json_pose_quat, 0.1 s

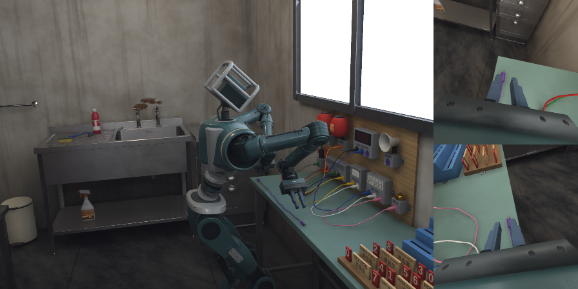R 280 -290 76, 2 -77 -63, -100 -3 1, 21. L 283 277 74, 1 76 -65, 100 -2 -1, 21. Base. Camera -369 -1802 717, 19 96 -22, 98 -20 -4
{"right": {"position": [0.280, -0.290, 0.076], "rotation": [0.301, 0.648, -0.630, 0.305], "gripper": 0.021}, "left": {"position": [0.283, 0.277, 0.074], "rotation": [0.296, -0.651, -0.633, -0.296], "gripper": 0.021}, "base": [0.000, 0.000, 0.000]}

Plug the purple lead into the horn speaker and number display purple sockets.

{"right": {"position": [0.278, -0.292, 0.072], "rotation": [0.303, 0.645, -0.632, 0.305]}, "left": {"position": [0.281, 0.280, 0.070], "rotation": [0.299, -0.646, -0.637, -0.295]}}
